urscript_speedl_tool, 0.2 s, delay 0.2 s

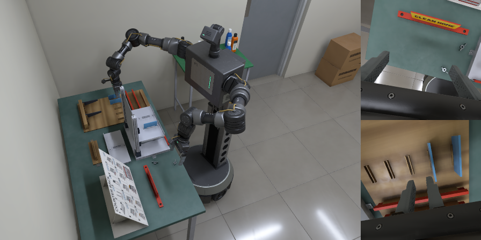R -440 1460 1678, -3 100 -2, -37 1 93, 21. L 13 1320 1003, -25 95 -19, -41 7 91, 110. Base. Camera 2428, 2 72 70, 100 -3 0

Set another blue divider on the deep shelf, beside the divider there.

speedl(in_tool([0.008, 0.011, 0.044, 0.00, -0.05, 0.01]), a=5) # right
rq_move(206) # right
speedl(in_tool([0.000, 0.000, 0.000, 0.00, 0.00, 0.00]), a=5) # left
rq_move(0) # left
set_base([0.000, 0.000, 0.00])
